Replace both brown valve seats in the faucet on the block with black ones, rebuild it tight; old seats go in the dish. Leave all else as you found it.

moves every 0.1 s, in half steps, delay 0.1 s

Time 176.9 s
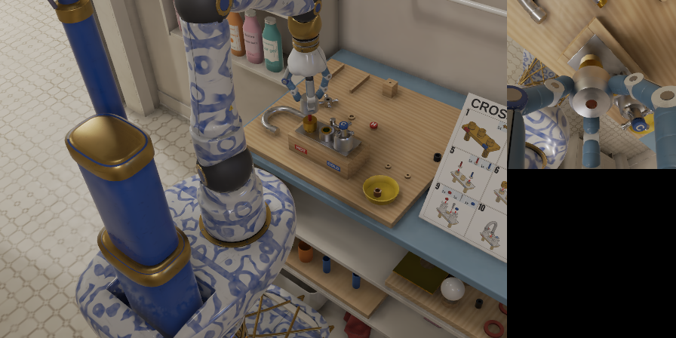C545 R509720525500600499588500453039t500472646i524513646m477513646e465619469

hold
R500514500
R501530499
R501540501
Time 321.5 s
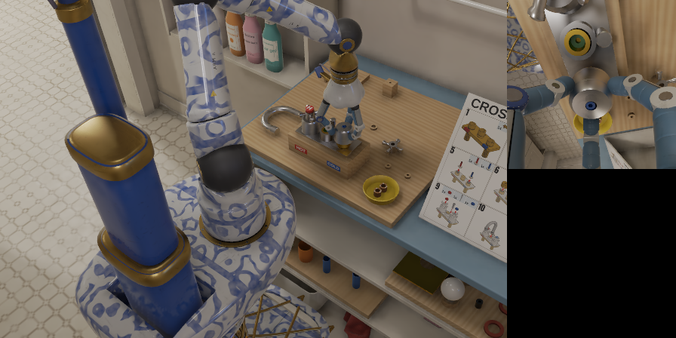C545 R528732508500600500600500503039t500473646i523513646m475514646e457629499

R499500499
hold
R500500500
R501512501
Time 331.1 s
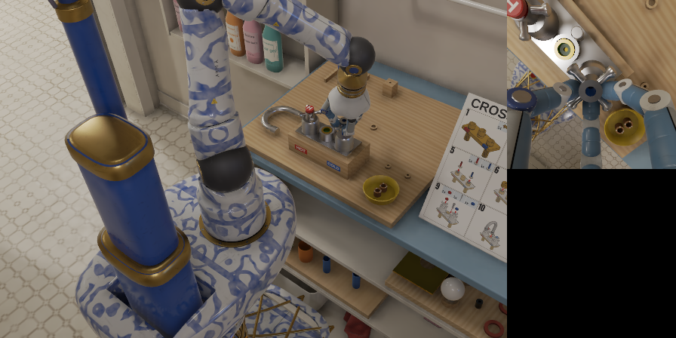C545 R528727505496597524589515457012t500480646i514509646m495502645e461624488

R500502503484500499500t500509496i492491495m506496496
hold
hold
R500498500500500500500
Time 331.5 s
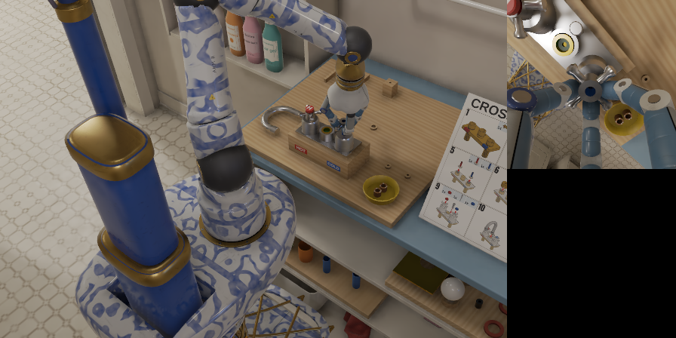C545 R528727505496598517589511456012t500480646i515509646m496502645e459626492

R500500500
R500510500
R500520500m505496497
R501520499
R501516499499500499500t499510495i491491494
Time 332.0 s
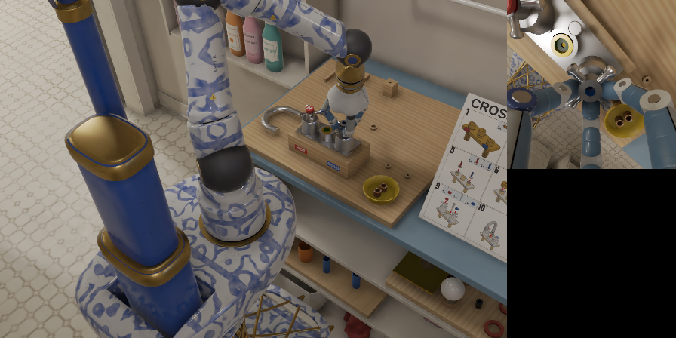C545 R528730505496598517589511456012t500480646i515509646m495502645e461626493

R500508500i492491495
hold
hold
R500500500t500507497i494494496m504497498
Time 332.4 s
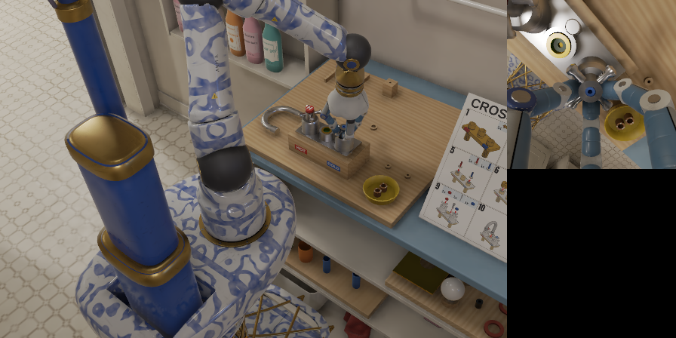C545 R528731505497599517589510456012t500480646i515509646m495502645e461626494

Rt500502499i498498499m501499499
Rt500499500i501500500m499500500
Rt500499500i501500500m499501500
Rt500499500i501501500m498501500
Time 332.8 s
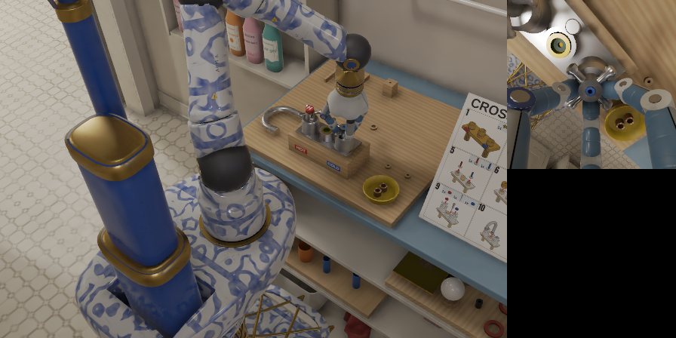C545 R528731505497599517589510456015t500478646i516510646m495503645e461626494

Rt500498500i502501500m498501500
Rt500494500i505503500m493504500
Rt500488500i510505500m484510501
Rt500491500i508504500m482510501
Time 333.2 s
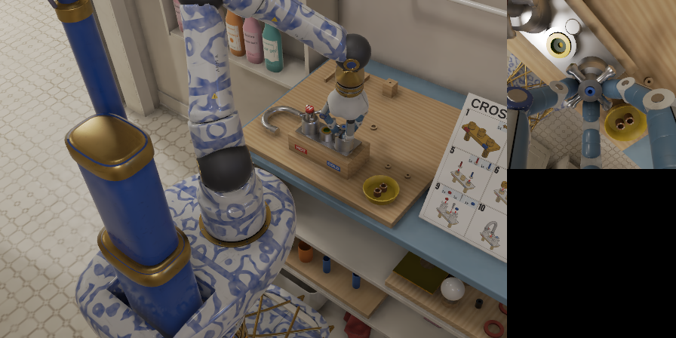C545 R528731505497599517589511456024t500474646i519512646m490505645e461626494

Rt500497500m487508501
R500496500t500502500
R500474500m497502500
R501450501
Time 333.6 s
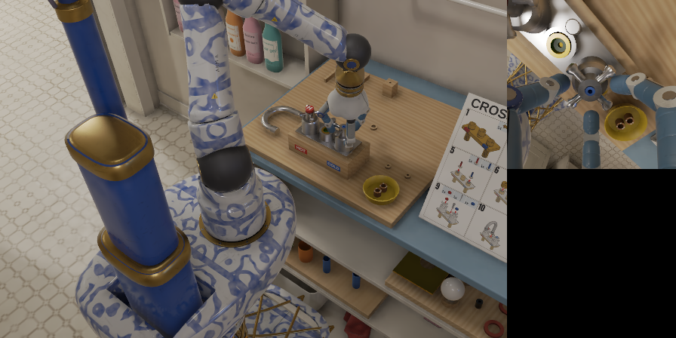C545 R528730505497599517589510456044t500469646i526515646m475514647e460626493

R502444510497500500500
R505454524496500501500
R512482554492502500500
R520512583490502499500e510536568
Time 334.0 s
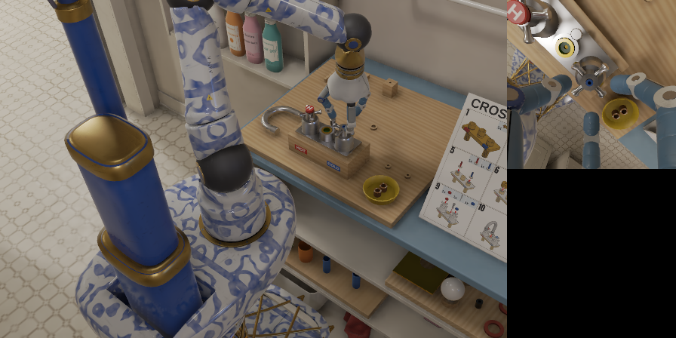C545 R529720509497599514589509455044t500469646i526515646m474515646e457627495

R523540603490502499500e517552586
R523558606490502499500e522564590
R523570603491502497500e524570587
R522576599494502497500e524574579
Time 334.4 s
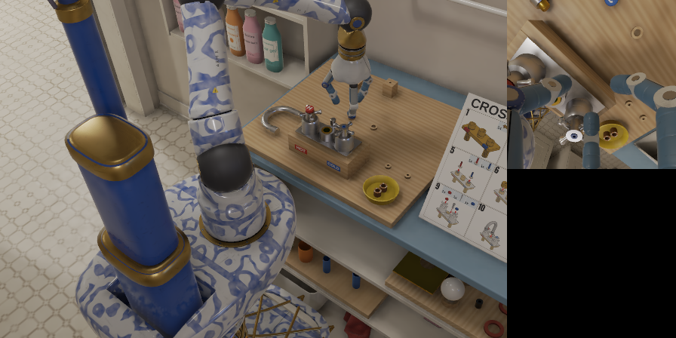C545 R534729531498600505588504453044t500469646i526515646m474515646e461641515

R519578587496502499500
R517574572497500497500
R511558549500500497500
R505538530501500499500
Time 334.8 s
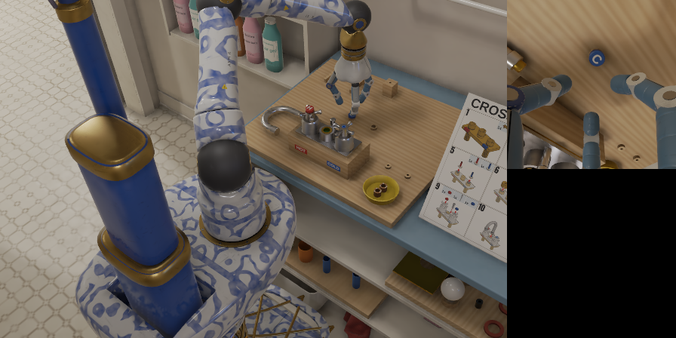C545 R538746548499600500588501453044t500469646i526515646m474515646e466655527

R503518514501500499500
R501506504
hold
hold
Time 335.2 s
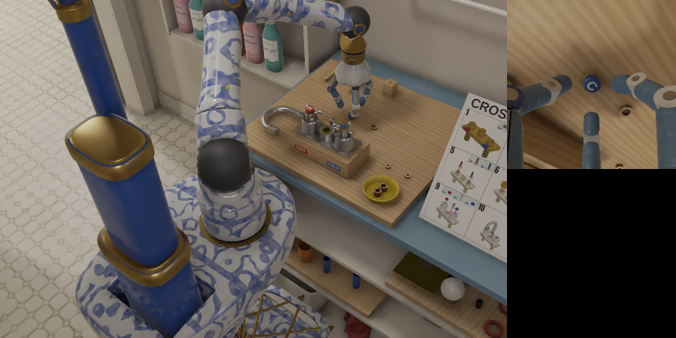C545 R539749551499600500588501452044t500469646i526515646m474515646e467657528

R500510500t500502500i498499500m502499500
R500520500499500499500t500504500i496498500m504498500
R501526499
R501524499t500504500i496498500m504498500
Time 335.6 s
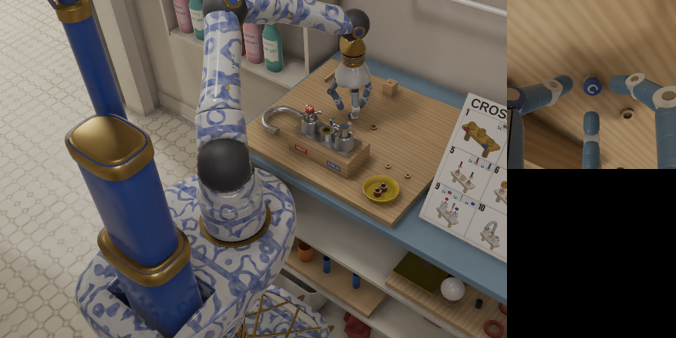C545 R539752551500600500588500452039t500472646i524514646m476514646e467659529

R500516500t500504500i496498500m504498500
R499508501i496498500m504498500
Rt500504500i496498500m504498500
Rt500504500i496498500m504497500
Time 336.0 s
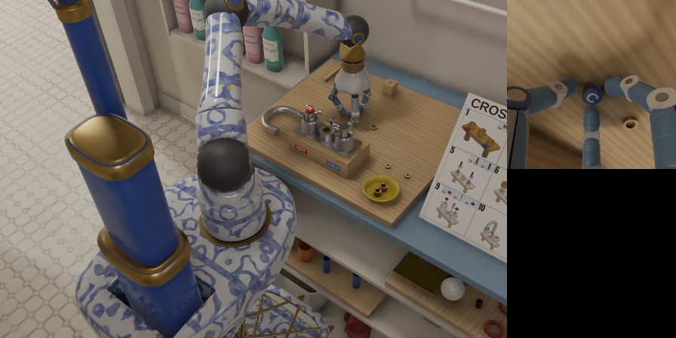C545 R539756551500600500588500452030t500476646i519512646m481511646e468660530

Ri496497500m504497500
Rt500504500i496497500m504497500
Ri496497500m504498500
Rt500504500i496498500m504498500
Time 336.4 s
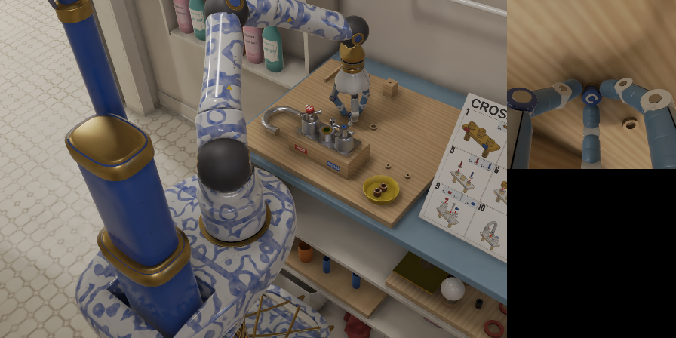C545 R539756551500600500588500452020t500481646i515509647m485508647e468659530

Rt500499500i499499499m502499499
R500496500t500504498i494496496m507496496
R501478499t500508496i489494493m512494493
R500456494t500511495i486493492m513493492e488482489
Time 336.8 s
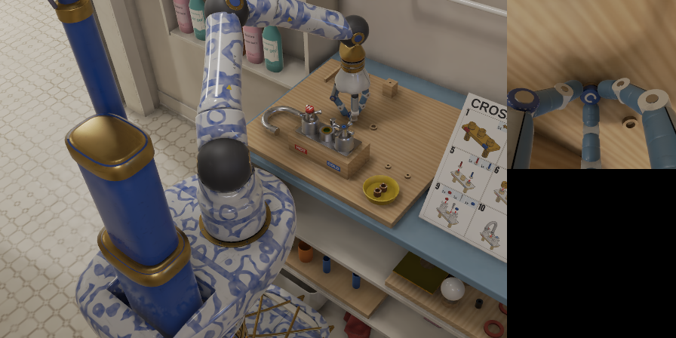C545 R539754551500600500588500452017t500482646i514507646m487507646e467658529

R494438475i487494493m513493493e481466479
R488428452e475450465
R482424427t500509496e471438452
R477426409e466434443
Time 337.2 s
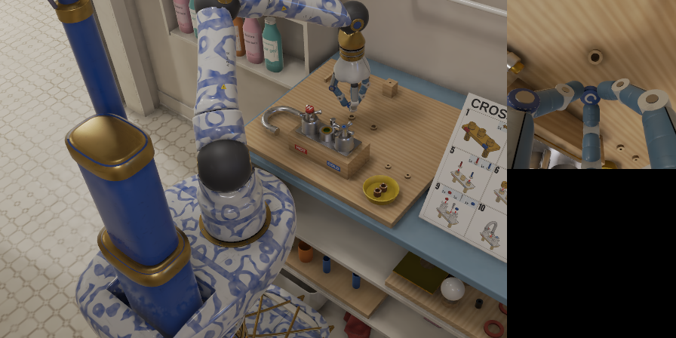C545 R536739541500600500588500452016t500483646i514507646m487507646e462648521

R473430399e465434436
R471438394e466440431
R473448399e470450436
R477458409e473462444
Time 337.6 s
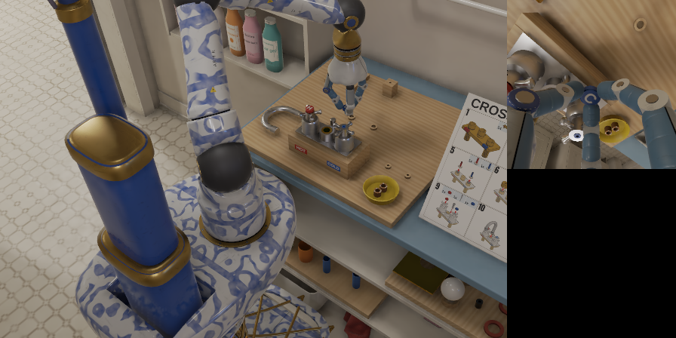C545 R530725519500600501588500452016t500483646i514507646m487507646e455634506

R483474431e481476462
R489486456e488490480
R494494480
hold
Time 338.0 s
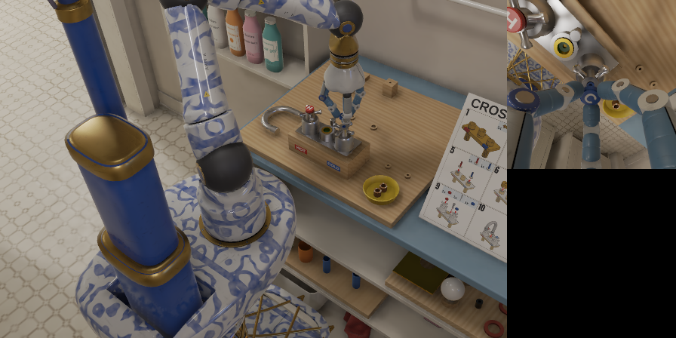C545 R528721508500600501588500453016t500483646i514507646m487507646e452630500

hold
R501500499
Rm511492494
hold
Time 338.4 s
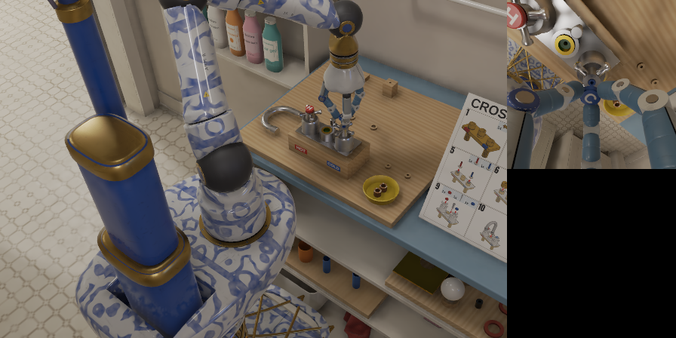C545 R528721508500600500588500452016t500483646i514507646m487507646e452631500

R500504500
R503510497
R503518497
R503528500
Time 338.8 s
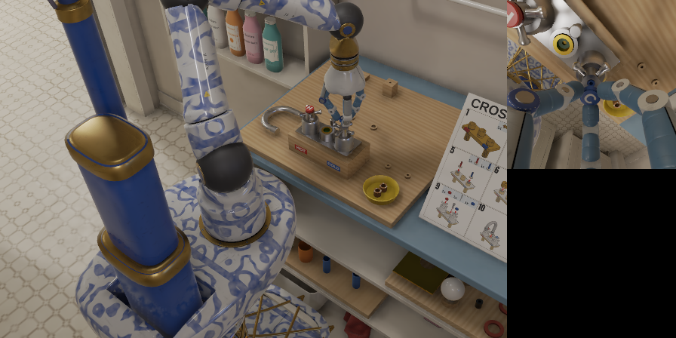C545 R528723508499600500588500453016t500483646i513507645m486507646e453631501

R500526500
R500512500
Rt500510496i489494495
R500504500
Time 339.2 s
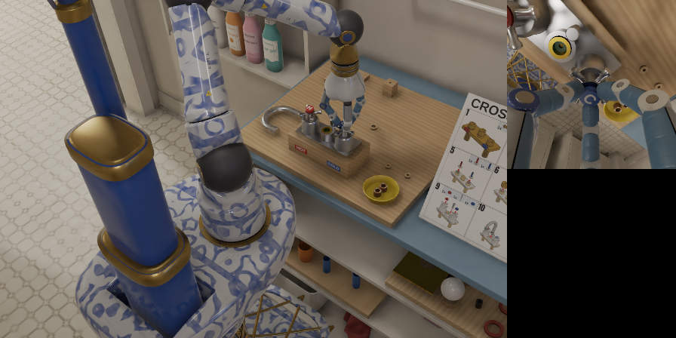C545 R528726508500600500588500452016t500483646i513507645m486507646e454631502

hold
R500500500
R500494500
R500494500m513493493
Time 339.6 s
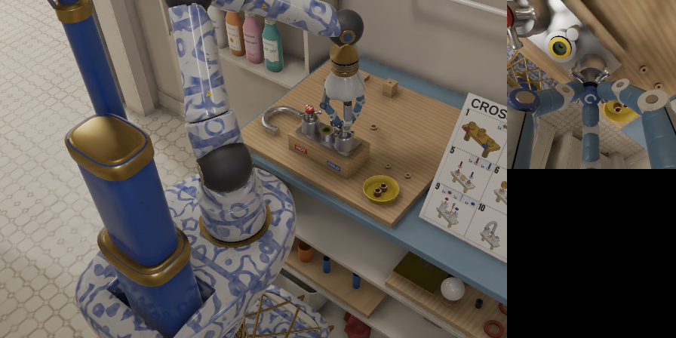C545 R528726508499600500588500452016t500483646i513507646m486507646e454631501

hold
R500502500500504500500
R500504500500510500500
R500506500500520500500
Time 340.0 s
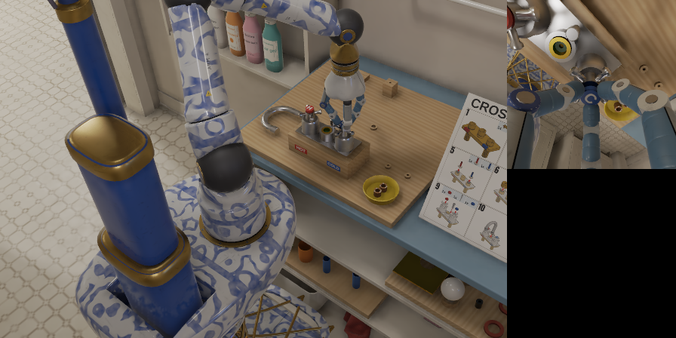C545 R528726508499600500586500449016t500483646i514508646m487507646e453631502

R501504499500530500500
R500504500500536500500
R500504500500538500500
R499506499500534500500
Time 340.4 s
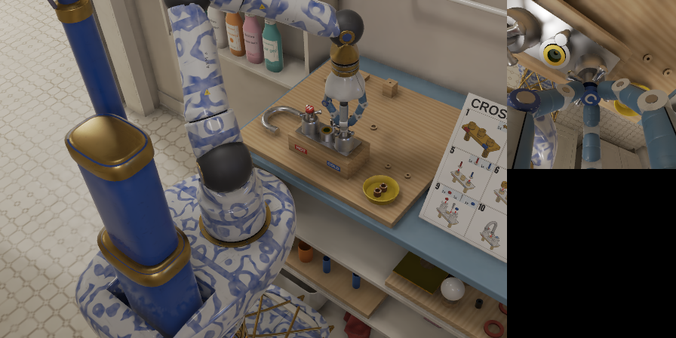C545 R528726508500600500571500429016t500483646i514507646m487508646e452634506

R499506499500524500500
R500506500500514500500i487494494m511492494
hold
hold
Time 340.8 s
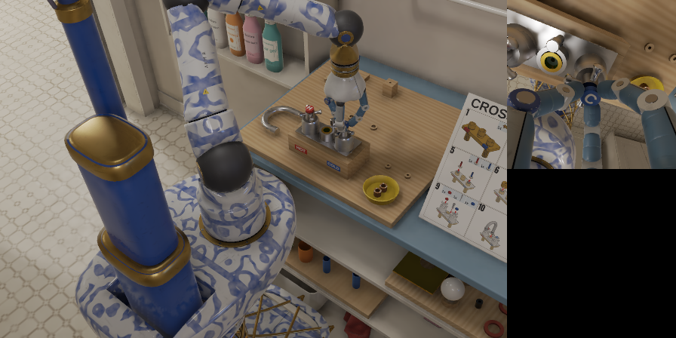C545 R528726507500600500561500421015t500483646i514507646m488508646e452636508

R500498500
R500492500
hold
R499498499
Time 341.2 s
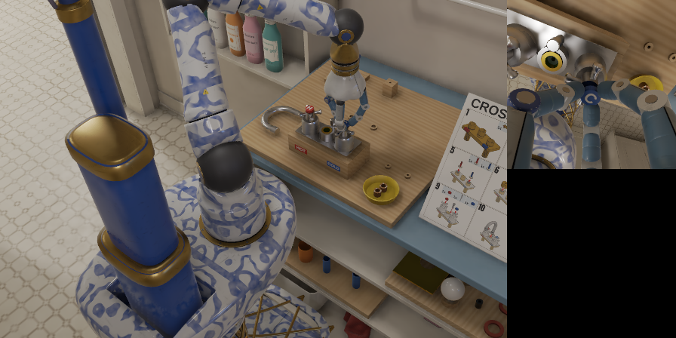C545 R528725507500600500562500421016t500483646i514507646m487508646e451636508

R499504499500494500500
R500506500500486500500
R500504500500474500500
R500504500500466500500e508488486
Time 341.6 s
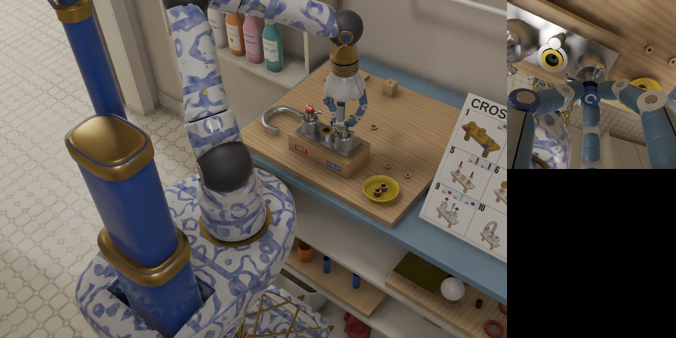C545 R528726507500600500570500429016t500483646i513508646m487507646e452634506

R500504500500462500500
R501504501500462500500
R500506500500470500500
R500506500500480500500
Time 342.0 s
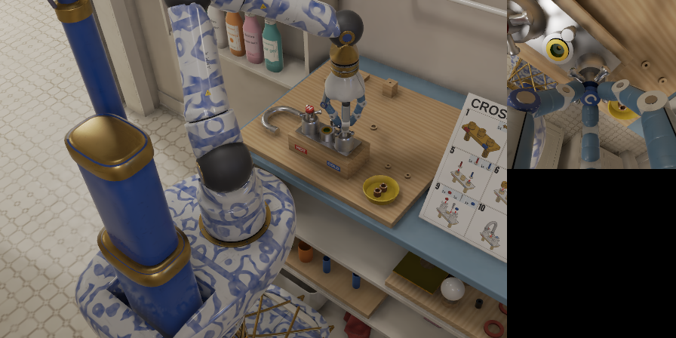C545 R528726507500600500586500449016t500483646i513508646m486506646e454631502

hold
Rt500510495i489492494
hold
hold
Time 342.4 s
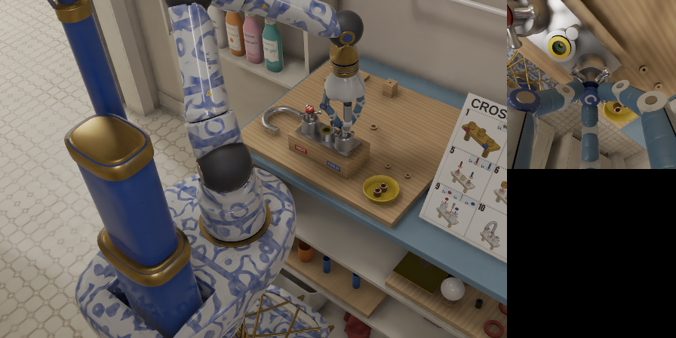C545 R528726507500600500588500452015t500483645i512508646m486506646e454631501

R500498500
R500494500i490491494m513495494
R500496503
hold
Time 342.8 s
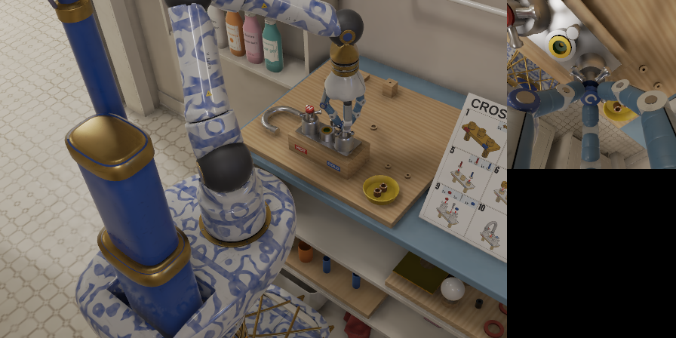C545 R528726508500600500588500452016t500483645i513507646m486507646e454631501

R500504503500506500500
R500506500500514500500
R500504500500526500500
R500502500500534500500
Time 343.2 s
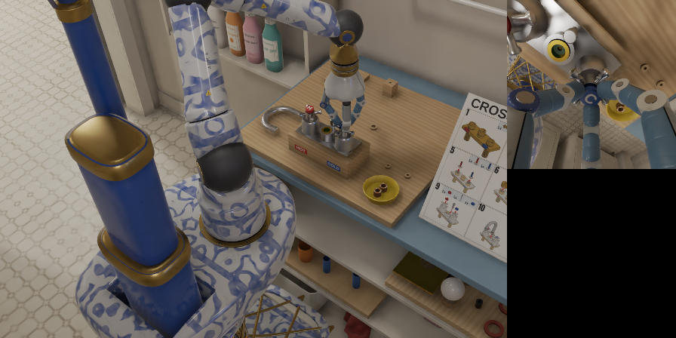C545 R528726508500600500582500443016t500483645i514507646m487508646e453632503

R500502500500538500500
R500502500500536500500e493520524
R500504497500528500500
R500504500500520500500i488493493m512492493
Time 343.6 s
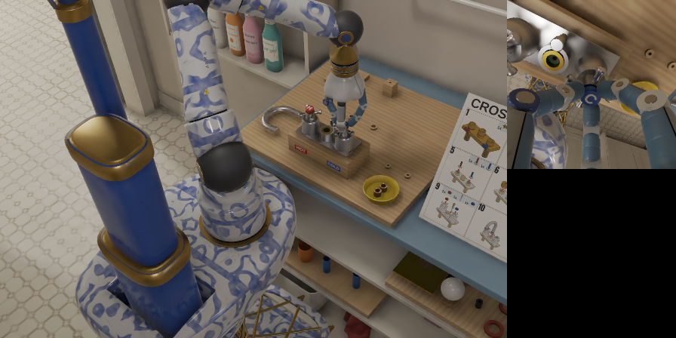C545 R528727508500600500565500424016t500483645i514507646m487508646e452636508

hold
R500502500
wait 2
Rt500517491i479489487m520487487
R500504500t500526484i468483475m531482475
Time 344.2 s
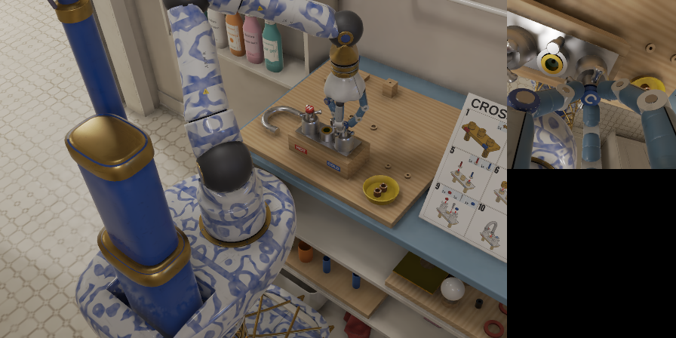C545 R528727508500600500561500421015t500483645i513507646m487507646e452636508

R500510500t500527482i467482472m532481472
R500514500
R500516500i468481473m532481473
R500518500
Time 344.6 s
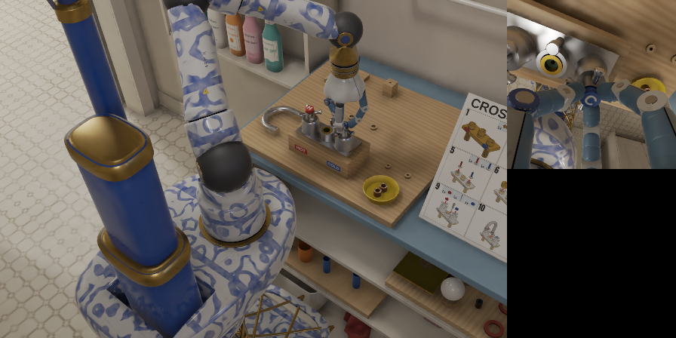C545 R528728508500600500561500421014t500484644i512507645m487507645e452636509

Rt500526484i468481473m533481472
hold
R500506500
R500498500
R500498500
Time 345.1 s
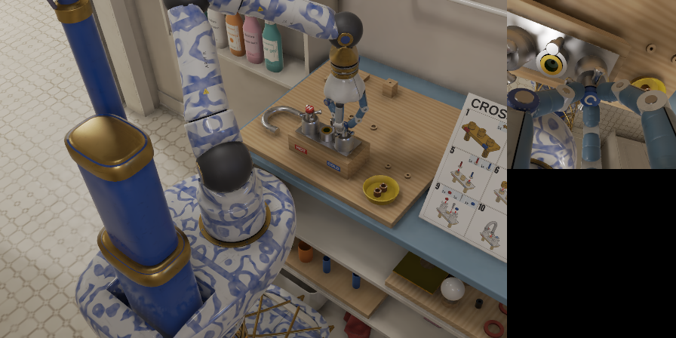C545 R528727508500600500561500421014t500484645i512507645m488507645e452636508

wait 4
R500506500
R500512500
R500516500
R500520500
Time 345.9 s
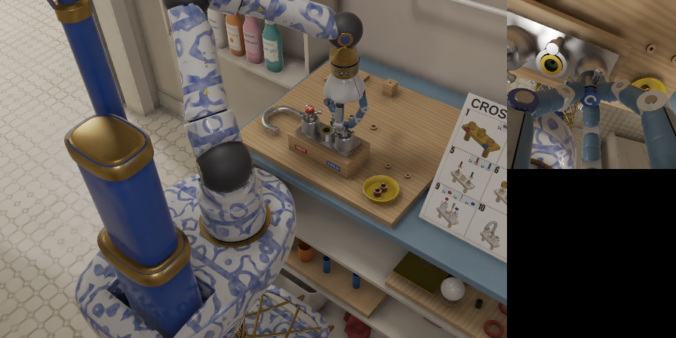C545 R528728508500600500561500421014t500484644i512507645m488507645e452636508

R500522500
R500518500
R500508500
R500498500
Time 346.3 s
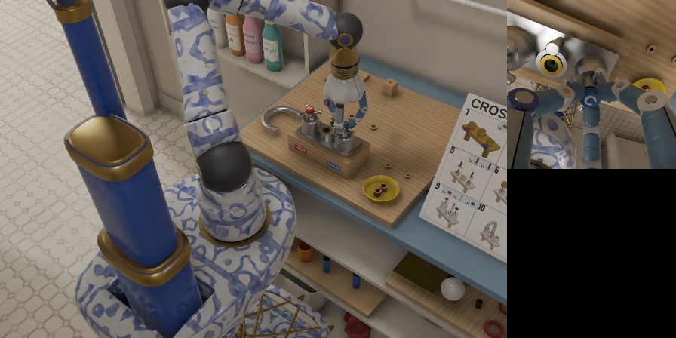C545 R528728508500600500562500421014t500484644i512507645m488507645e452636508

R500498500
R500498500
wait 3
R500500500
R500506500
R500512500
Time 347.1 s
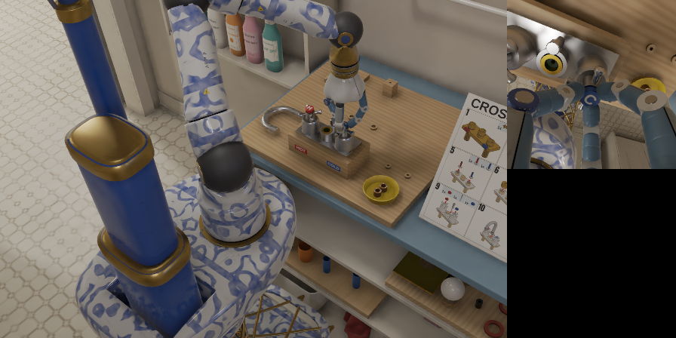C545 R528727508500600500562500421014t500484645i512507645m488507645e452636508

R500518500
R500524500
R500524500
R500522500
R500510500
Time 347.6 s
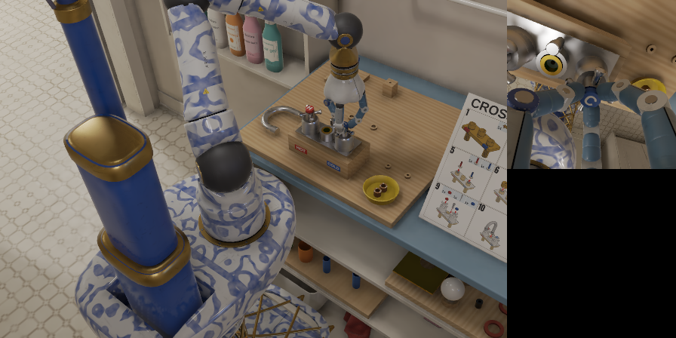C545 R528728508500600500562500421014t500484644i512507645m488507645e452636508

R500498500
R500496500
hold
hold
R501496499
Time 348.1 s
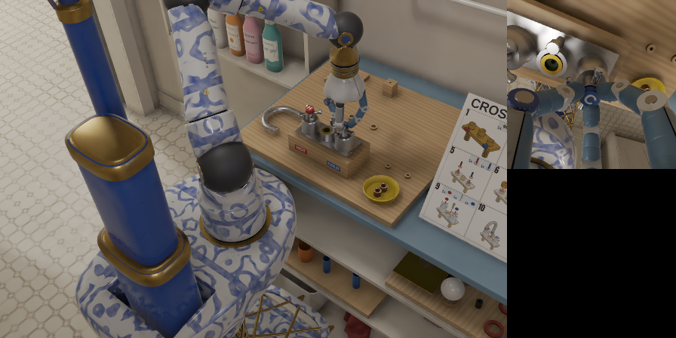C545 R528727508500600500562500421014t500483645i512507645m488507645e452636508

hold
R500494500
Re499502504
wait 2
Rt500521489i474485481m526485481
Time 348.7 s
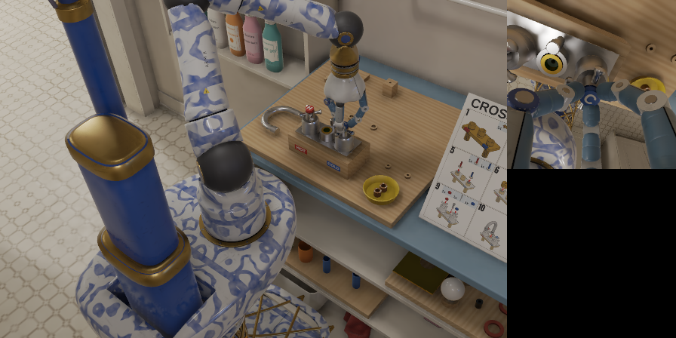C545 R528727508499600500562500421014t500483645i512507645m488507645e452636509

Rt500507497i490494495m510494495
Rt500499500i501500500m499500500
Ri501501500m499501500
R500498500t500499499i501501499m499501499
Rt500498499i501501499m499501499
